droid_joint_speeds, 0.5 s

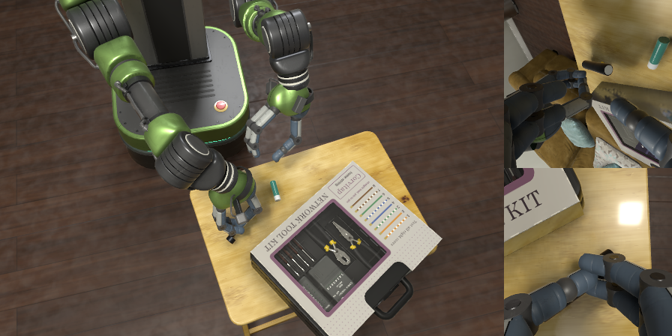R joints -21 51 45 38 -74 91, 752 98 686, 29 5 -95, 17 -99 0, 0, tips 0 -1 138, 12 1 141, -12 3 142. L joints 1 15 115 -7 -100 -78, 634 176 766, 56 -51 -65, 10 82 -56, 38, tips 0 28 145, 12 -27 146, -12 -27 146. Torso joints 370. Camera 1073 53 1573, -45 10 -89, 19 98 1

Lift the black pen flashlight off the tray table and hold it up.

[0.04, -0.19, 0.30, 0.06, -0.09, -0.47, 1.00, 0.000, -0.043, 0.034, 0.000, 0.031, 0.023, 0.000, 0.032, 0.026, -0.03, 0.02, -0.08, 0.02, 0.25, -0.21, 0.72, 0.000, -0.005, 0.000, 0.000, 0.003, -0.001, 0.000, 0.003, -0.001, 0.000]
